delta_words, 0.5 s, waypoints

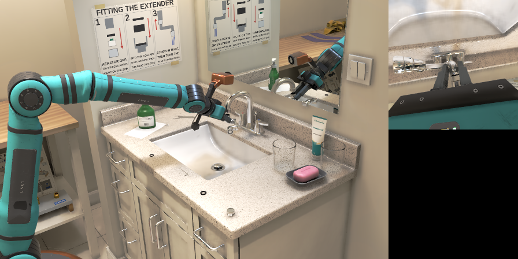R 87 642 1530, 54 62 56, -72 0 69, 23. Base. Camera 733, -2 41 91, 100 6 0

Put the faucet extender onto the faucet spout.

R right 1 up 4 away 2 tipaway 0 close 23 B500500500
